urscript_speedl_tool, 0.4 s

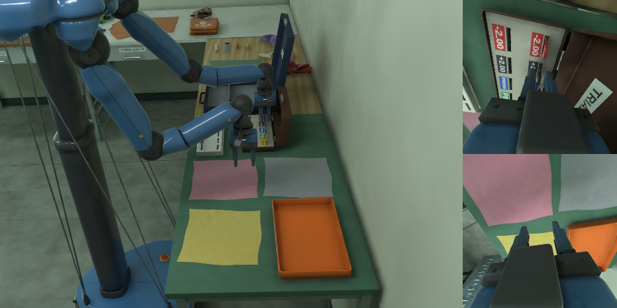R 2 929 1321, 0 100 0, 100 0 -1, 50. L 101 1018 1781, 0 100 0, 100 0 -1, 20. Base. Camera 1070, -3 56 83, 100 5 0

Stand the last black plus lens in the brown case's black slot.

speedl(in_tool([0.000, 0.000, 0.000, 0.00, 0.00, 0.00]), a=5) # right
rq_move(120) # right
speedl(in_tool([-0.001, -0.001, -0.038, 0.00, 0.00, 0.00]), a=5) # left
rq_move(201) # left
set_base([0.000, 0.000, 0.000])
